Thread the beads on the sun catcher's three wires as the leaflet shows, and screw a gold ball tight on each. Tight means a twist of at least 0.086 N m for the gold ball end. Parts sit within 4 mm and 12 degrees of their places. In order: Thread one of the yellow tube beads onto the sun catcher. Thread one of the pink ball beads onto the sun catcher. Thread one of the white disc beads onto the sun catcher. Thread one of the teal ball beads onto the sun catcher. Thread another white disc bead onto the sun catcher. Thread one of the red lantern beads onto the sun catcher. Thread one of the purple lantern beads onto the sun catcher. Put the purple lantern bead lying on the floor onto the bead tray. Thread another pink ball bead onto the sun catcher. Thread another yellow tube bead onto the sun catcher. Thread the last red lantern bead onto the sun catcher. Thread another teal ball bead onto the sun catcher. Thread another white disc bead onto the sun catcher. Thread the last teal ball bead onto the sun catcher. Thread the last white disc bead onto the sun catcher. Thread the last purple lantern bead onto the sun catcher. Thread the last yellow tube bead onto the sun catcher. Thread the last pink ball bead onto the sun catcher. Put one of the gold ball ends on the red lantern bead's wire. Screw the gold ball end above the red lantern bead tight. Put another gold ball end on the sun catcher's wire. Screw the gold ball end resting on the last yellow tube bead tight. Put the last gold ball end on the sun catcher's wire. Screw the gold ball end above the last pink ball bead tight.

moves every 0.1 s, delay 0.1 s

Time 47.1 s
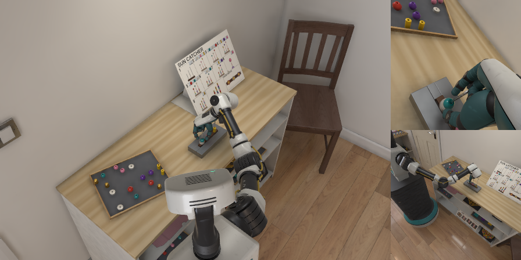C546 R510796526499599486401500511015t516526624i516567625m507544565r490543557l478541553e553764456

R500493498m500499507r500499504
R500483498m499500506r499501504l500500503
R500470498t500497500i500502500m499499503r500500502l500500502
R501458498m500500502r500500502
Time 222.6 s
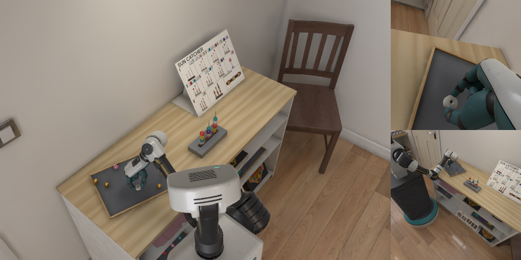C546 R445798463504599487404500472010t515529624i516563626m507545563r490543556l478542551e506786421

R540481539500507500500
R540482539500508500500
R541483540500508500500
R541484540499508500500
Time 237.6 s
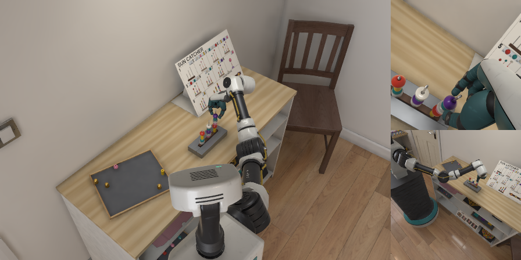C546 R526777544492599489419500559018t515523624i515567626m507545563r490543557l478541551e553746459

R500492497t500502500m499499507r500499503l501499503
R500483497i500499500m499500506r500500502l500500502
R496478493t500503499i500497499m500500504r500499504l500500503
R487482484500502500500t500507499i500492498m500501501r500499503l500500502
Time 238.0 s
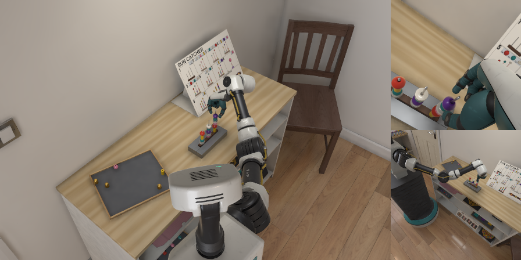C546 R526775544492599489419500559019t515523624i515571626m506543572r490541562l479539556e553745459

R477493474500504500500t500504500i500495500m500500502r500499504l501499503
R469506466500506500500
R464515461500506500500t500501500i500499500m500500501r500500501
R463519460500506501500t500500501i499500500
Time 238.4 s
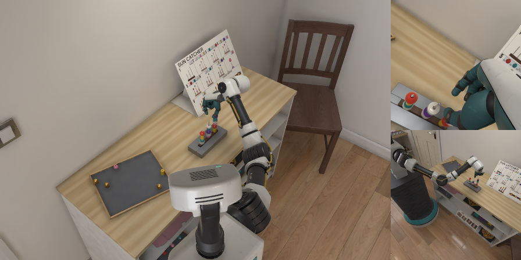C546 R518772536492599490422500563011t515528624i515565625m506543574r490540566l479539559e561752455

R463519461499506501500t500502500i500496499r500500499
R463520461499506501500t500506498i501492498m500500497r500500497l500500498
R463519462500506500500t499500500i500501500m500501500r500501500l500501500
R464519462500506500500m500500501r500500501
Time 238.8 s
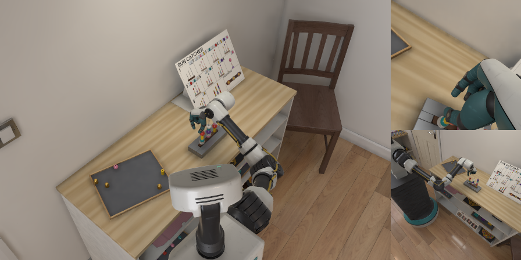C546 R502780521490599490428500569008t515530624i516562624m506543574r490540565l479539559e567762448

R463520462500506500500t500496501l500500501
R463520462500506500500
R464520462500506500500
R464520462500506500500
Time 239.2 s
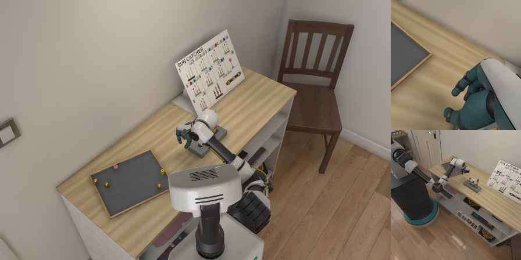C546 R488789507490599491434500575011t515528624i515565625m506543575r490540566l478539559e557777440

R466519464500506500500
R468518467500506500500
R474514472500505500500
R479512477500503499500
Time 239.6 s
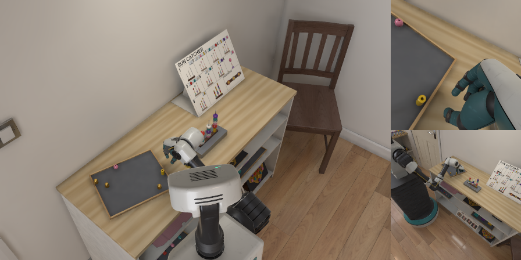C546 R473797493488599492441499581011t515528624i515565625m506543575r490540566l478539559e538791426

R486507484500502499500
hold
R499499498
hold
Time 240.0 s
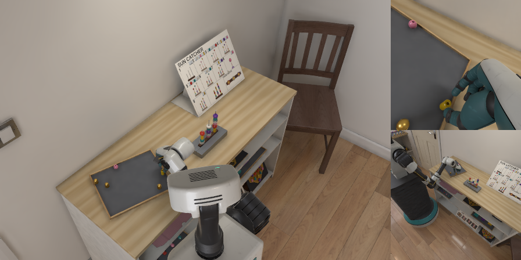C546 R467801487489599492444500583011t515528624i515565625m506543575r490540566l478539559e528795417

hold
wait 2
R499498499
hold
hold
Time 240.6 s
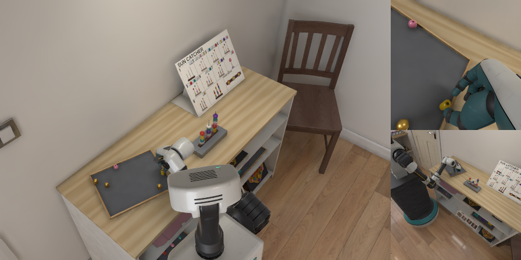C546 R467801487489599492444500583011t515528624i515565625m506543575r490540566l478539559e528795417

R500499499
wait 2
R500504499
R500511499
R500516499
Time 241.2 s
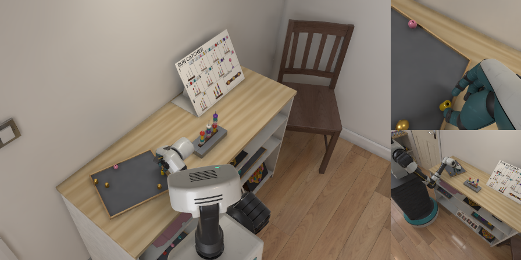C546 R467802487489599492444500583011t515528624i515565625m506543575r490540566l478539559e528795417

R500515499t500505500i500496500
R500510499
R500504499
Rt500504500i501496500
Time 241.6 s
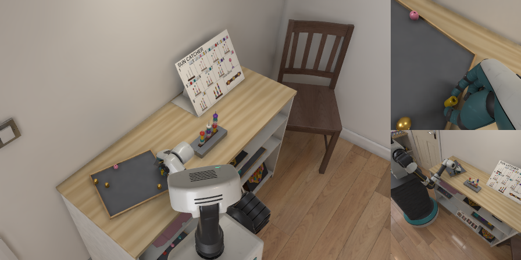C546 R467808487489599492444500583007t515531624i515563625m506543574r490540566l478539559e530796414

Ri501496500
Rt499503500i500496500
Rt500502499i500498499m500500499
Rt501506498i501494498m500500497r500500498l501501498
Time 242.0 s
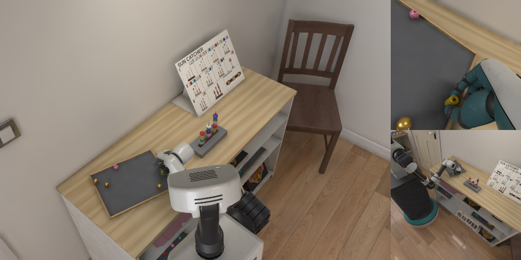C546 R467809487489599492444500583003t515534624i516560626m506543574r490540566l478539559e530797414

R502495500500499500500t501508497i501493497r500500497
R505488503500498500500t501508498i501492498m500500497l501501497
R511480510500496500500m500500497r500500497
R518475517500493501500m500500497r500500497l500500498
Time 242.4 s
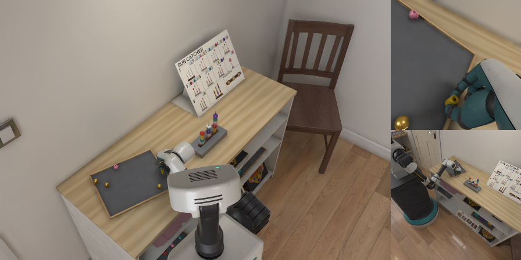C546 R468807488489599492443500582002t516535624i516559625m506543572r490540564l479540557e531796416

R526472525500490500500m500500497r500500497l500500498
R532471529500487500500m500500497r500500497l500500498
R534471532500486500500
R535472533500486501500m500500497r500501497l500501498
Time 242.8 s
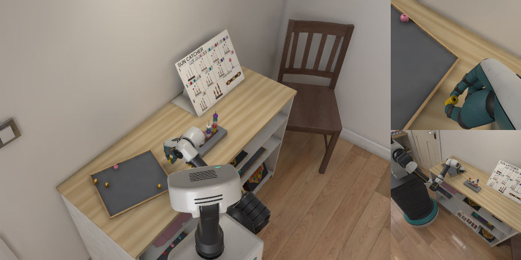C546 R477797497490599491433500574002t515534624i516559625m506544568r490540560l479540555e546787431

R535473533500486501500
R536472534500486501500m500500497l500501498
R535473533500486500500r500501498l500501498
R536473534500486500500
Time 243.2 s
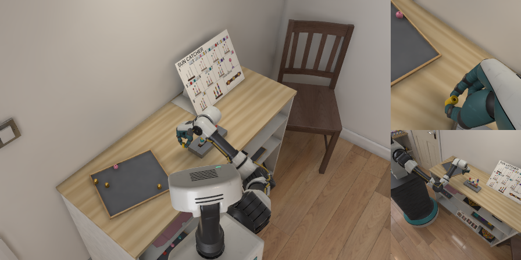C546 R492787510492599489420500559002t515534624i516559625m507544565r490541558l478541553e562770444

R535475533500486500500m500501498r499501499
R535475533500486501500
R532477530500487500500r499502499
R529479527501489500500
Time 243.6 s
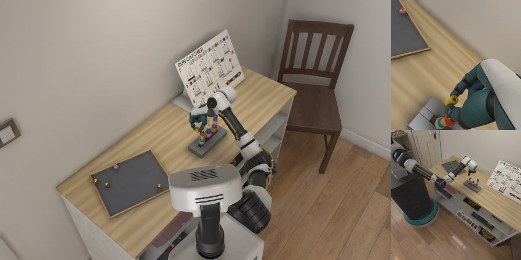C546 R507778524494599487410500543003t515534624i516559625m507545563r490542556l478542551e561757453

R522484520501491500500
R517489514500493499500
R511493508500495499500
R505496502
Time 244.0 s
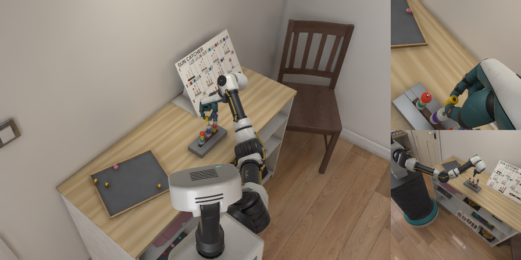C546 R517771534495599486405499530003t515534624i516559625m507545562r489543556l478542551e551746460

hold
hold
hold
hold
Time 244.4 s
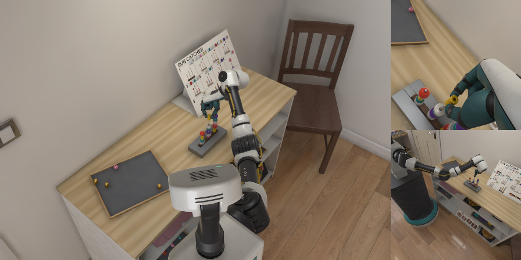C546 R518771535496599486404500528003t515534624i516559625m507545562r489543556l478542551e548743461

hold
hold
R500497497
hold
R501498497
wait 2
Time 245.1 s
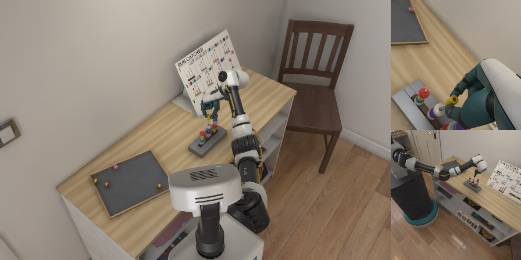C546 R518771535496599486404500528003t515534624i516559625m507545562r489543556l478542551e549744461

hold
R500499497
R500501497
R500503498
R500504498
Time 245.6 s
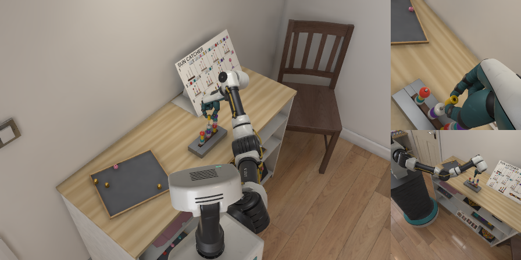C546 R518772535496599486404500528003t515534624i516559625m507545562r489543556l478542551e549744460

R500504498
R500503497
hold
hold
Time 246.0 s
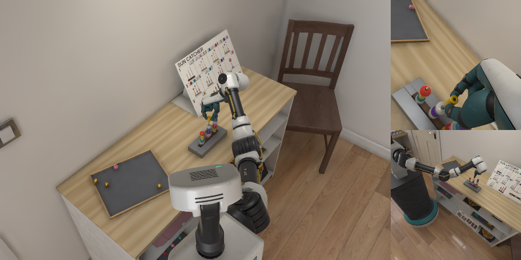C546 R518774535496599486404500528003t515534624i516559625m507545562r489543556l478542551e549745460

hold
R500504498
R501510498
R501514498
R501513498t501506498i501494498
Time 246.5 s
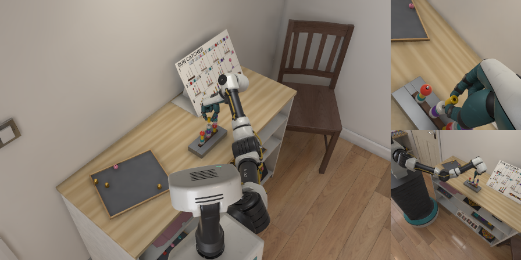C546 R518776535496599486404500528003t515534624i516559625m507545562r489543556l478542551e549746460

R500508497t500502499i500498499
R501503497t500499500i500501500
Rt500497500i500503500
Rt500496500i500504500
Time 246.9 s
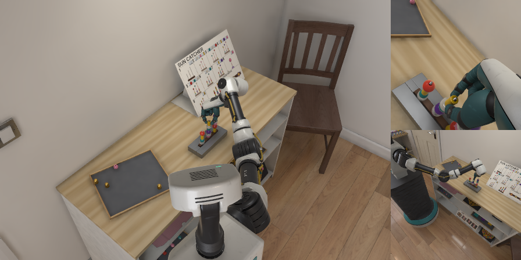C546 R519780535496599486404500528004t516534624i516560625m507545562r489543556l478542551e550747459

hold
Rm500500501r500500501
Rm500500502l500500503
R500492497t500495500i500505500m500499507r500498506l501498505
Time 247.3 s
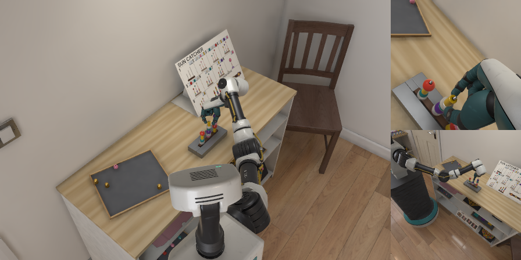C546 R519780535496599486404500528010t515530624i516564625m507545563r490543556l478542551e550747459

R500482497m500499505r500499504l501497505
R493476495500499500500m500499507r500498506l501498505
R482478491500498500500m500500505r500500503l500500503
R468488485501497500500m499500505r500500503l500500502
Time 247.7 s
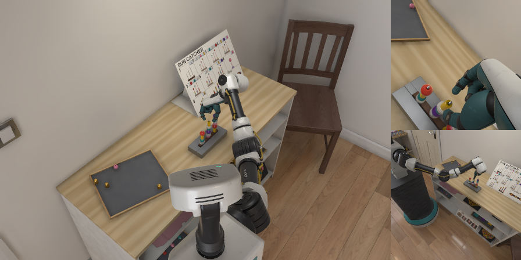C546 R517774534496599486404500527016t515525624i516569625m507543570r490541562l479539557e550746460

R457499480501496500500r500500502l500500502
R449507477501495500500
R447508477501495500500m500500501r500500502
R448509477501495500500r500499501
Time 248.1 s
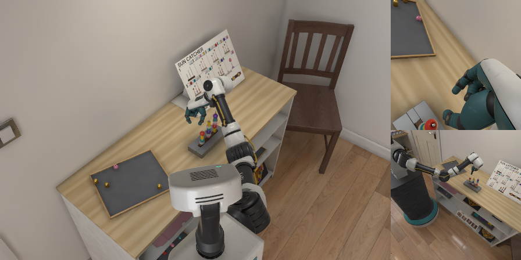C546 R502774529497599487403500523016t515525624i516569625m506543573r490541564l478539559e544751458

R448509477501495500500r500499501
R448509477501495500500i499499500
R448509477501495500500
R448510477501495500500
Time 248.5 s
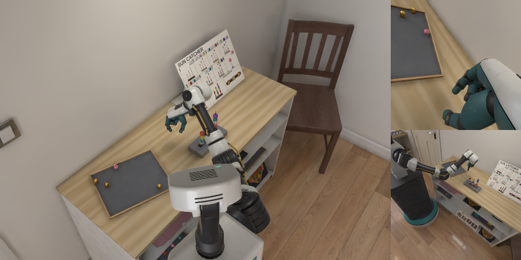C546 R478779519498599488401500515016t515525624i515569625m506543574r490540566l478539560e532758455

R449510478502495500500
R449510478502495500500
R449510477501494500500
R448510477501495500500
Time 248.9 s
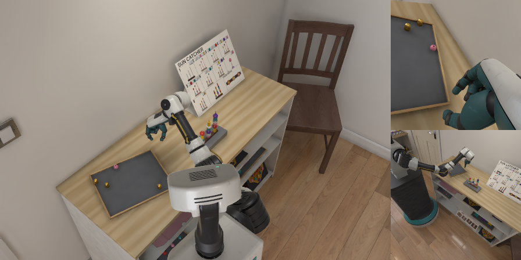C546 R457784512499599490400500508016t515525624i515569625m506543574r490540566l478539560e516762450

R449510478502495500500
R448510477502495500500
R448509477502495500500
R451509479501495500500
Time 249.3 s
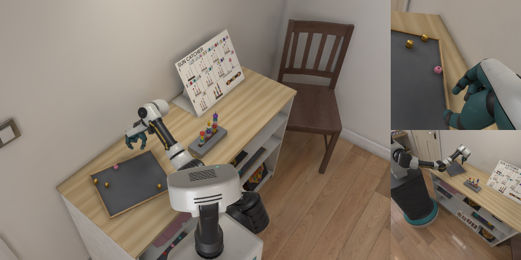C546 R436789503500600491400500500016t515525624i515569625m506543574r490540566l478539560e500759444

R455508480501496500500
R462507483502496501500
R467506485502497501500
R478503490501498500500
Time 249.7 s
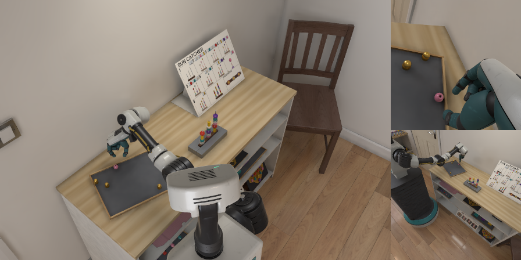C546 R419793497501600493400500494016t515525624i515569625m506543574r490540566l478539560e488751439

R490500494
R498498497
hold
hold
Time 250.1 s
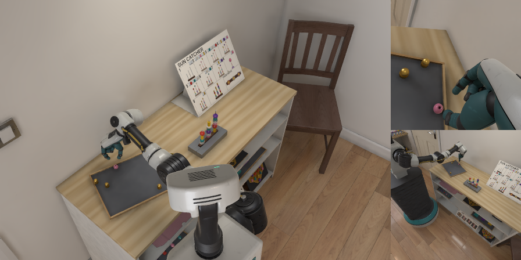C546 R414794495501600493400501493016t515525624i515569625m506543574r490540566l478539560e484745439

hold
hold
R501498498
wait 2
R501501498e500503501
R501509498e500513501
R501518498e500526502
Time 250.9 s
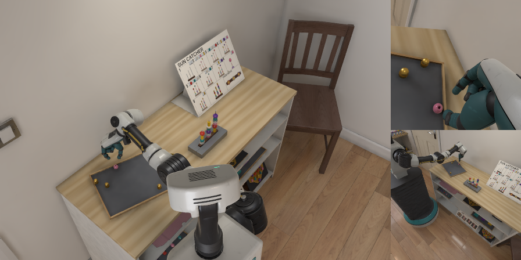C546 R414794495501600493400500493016t515525624i515569625m506543574r490540566l478539560e484746439

R501519498e500532502
R500513498e500528502
R500501499e500514501
Re500502501
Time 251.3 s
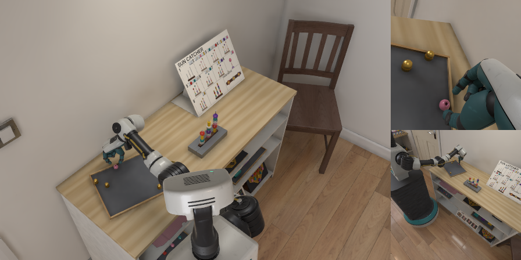C546 R414802495501600493400501493016t515525624i515569625m506543574r490540566l478539560e484757439

R501495498
hold
hold
hold
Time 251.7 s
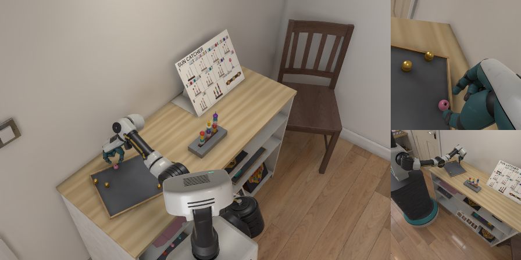C546 R415801495501600493400500493016t515525624i515569625m506543574r490540566l478539560e484759439

R500506498
R499512498
R500517498
R500515498t500504500i500495500
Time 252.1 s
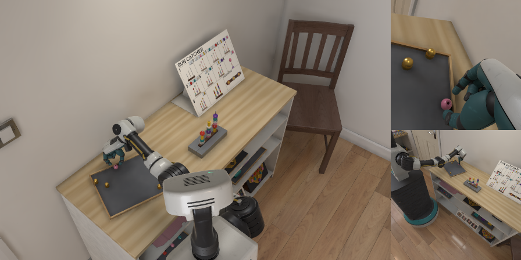C546 R414805495501600493400501493016t515525624i515569625m506543574r490540566l478539560e484758439

R501511498
Ri500494500
R500500498t500503500i501494500
Rt500503500i501494500
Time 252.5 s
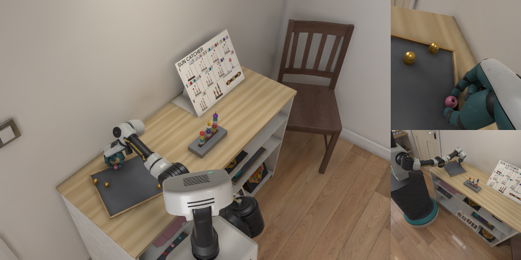C546 R414809495501600493400500493010t515529624i515563626m506543574r490540566l478539560e484758439

Ri501494500
R501498498t500502500i500497499
Rt500506498i501493497m500500498r500500498l501500498
R504495499t500508498i501492497m500500497r500500497
